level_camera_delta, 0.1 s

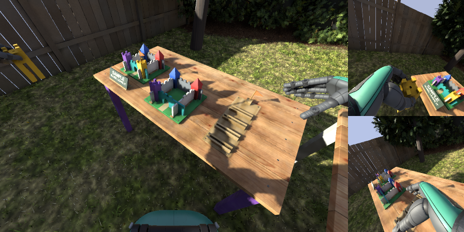R 336 250 270, -81 57 14, 18 1 98, 96, tips 15 -12 123, 21 106 124, 4 106 125, -13 107 122, -28 104 102. L -560 220 463, 55 62 56, 72 0 -70, 39, tips 18 -16 126, 22 -71 126, 5 -70 126, -13 -86 122, -28 -88 109. Base. Head 0 41. Camera 550, 0 77 64, 100 0 0

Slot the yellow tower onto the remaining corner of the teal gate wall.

R500500500t500500500 L511502500500502500485t500487498i500507499m500508498r500500500
